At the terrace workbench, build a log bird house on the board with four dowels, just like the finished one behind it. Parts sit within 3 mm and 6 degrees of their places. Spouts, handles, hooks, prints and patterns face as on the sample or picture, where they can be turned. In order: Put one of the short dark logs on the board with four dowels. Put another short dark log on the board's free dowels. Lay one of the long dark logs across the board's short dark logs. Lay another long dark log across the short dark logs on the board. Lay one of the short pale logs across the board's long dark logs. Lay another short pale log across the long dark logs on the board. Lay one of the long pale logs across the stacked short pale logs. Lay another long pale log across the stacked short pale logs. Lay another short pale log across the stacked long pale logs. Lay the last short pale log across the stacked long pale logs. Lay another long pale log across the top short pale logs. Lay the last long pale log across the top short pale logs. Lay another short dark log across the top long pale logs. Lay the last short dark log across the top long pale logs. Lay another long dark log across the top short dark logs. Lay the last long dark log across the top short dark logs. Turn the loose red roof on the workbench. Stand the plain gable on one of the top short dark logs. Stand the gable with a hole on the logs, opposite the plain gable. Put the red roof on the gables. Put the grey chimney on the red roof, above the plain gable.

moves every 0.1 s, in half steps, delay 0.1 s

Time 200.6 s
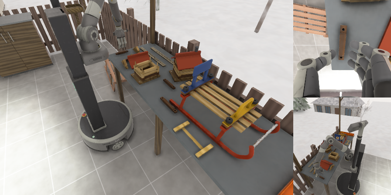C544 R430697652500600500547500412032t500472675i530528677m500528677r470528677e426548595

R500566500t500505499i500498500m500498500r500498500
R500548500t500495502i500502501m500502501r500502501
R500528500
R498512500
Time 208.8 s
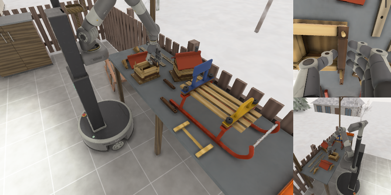C544 R514689556503600502586496551026t500475675i530525678m500524678r470524678e459544520

R503460496
R507446491t500495500
R520440473t500497501e471482474
R531444452500500502500
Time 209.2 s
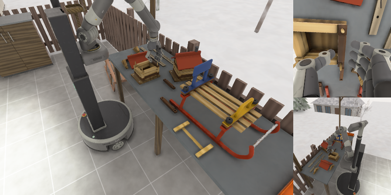C544 R515681555503600502586496551040t500468675i530531678m500531678r470531678e454540519

R544462433
R553480425500500502500
R556496421497500504500
R556506419
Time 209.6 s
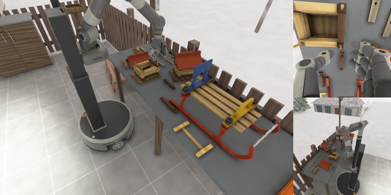C544 R524672542502600502586497551042t500466676i530531678m500531678r470531678e452540512

R556516419
R556524421
R553530427498502502500e533546466
R546536432
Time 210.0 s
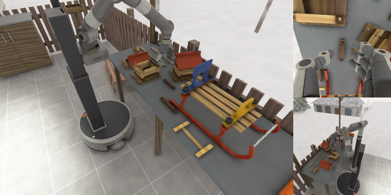C544 R537675524501600501586499551042t500466676i530531678m500531678r470531678e458547505

R536540448498500500500
R523542465
R513532482
R507522491
